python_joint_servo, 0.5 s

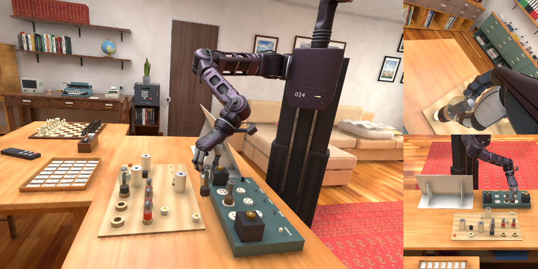R joints 91 44 -119 105 41 -71 111, 544 -218 986, 1 -1 -100, 86 -51 2, 26, tips 13 18 104, 20 57 105, 5 57 106, -8 36 47, -18 35 43. Torso joints 790. Base. Camera 1074 27 1259, -85 -44 -28, -48 88 8
arm.servo_j([1.582, 0.763, -2.076, 1.832, 0.722, -1.245, 1.931])
arm.gripper.move(0.026)
arm.move_thumb(0.013, 0.018, 0.104)
arm.move_index(0.020, 0.057, 0.105)
arm.move_middle(0.005, 0.057, 0.106)
arm.move_ring(-0.008, 0.036, 0.047)
arm.move_little(-0.018, 0.035, 0.043)
torso.move(0.790)
base.move(0.000, 0.000, 0.000)

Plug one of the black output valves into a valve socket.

arm.servo_j([1.629, 0.446, -2.224, 1.847, 0.857, -1.367, 2.332])
arm.gripper.move(0.011)
arm.move_thumb(0.015, 0.037, 0.099)
arm.move_index(0.019, 0.048, 0.102)
arm.move_middle(0.005, 0.047, 0.102)
arm.move_ring(-0.009, 0.036, 0.047)
torso.move(0.786)
